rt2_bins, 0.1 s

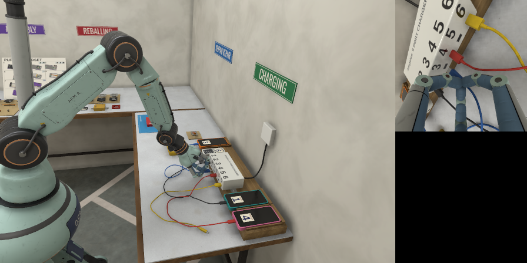R 556 143 54, 61 0 -79, -79 2 -61, 1, tips 0 -6 132, 8 4 133, -9 5 133. Base. Camera 298 -700 708, 22 86 -46, 97 -23 5

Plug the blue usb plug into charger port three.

0 128 128 128 128 128 128 255 128 128 128 128 128 128 128 128 128 128 128 128
